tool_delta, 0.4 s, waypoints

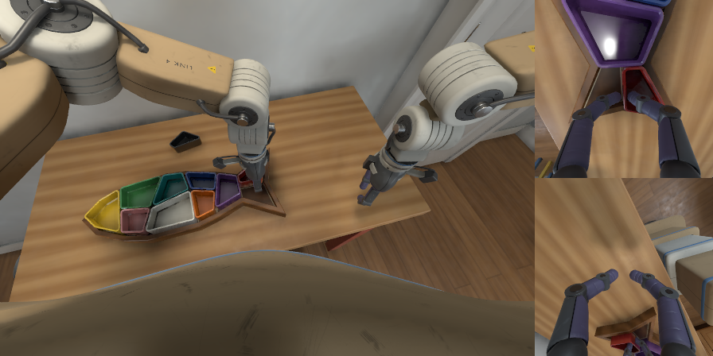R 234 489 212, 0 100 0, -35 0 -94, 16, tips 0 -16 146, 0 16 147. L -34 534 264, -1 100 4, -23 -4 97, 9, tips 0 14 145, 0 -12 146. Base. Head 0 63. Camera 1448, 0 89 45, 100 0 0

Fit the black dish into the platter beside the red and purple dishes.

R500500500500500500501t500500500i500500500 L502503469500500500507t500503501i500496500 B500500500
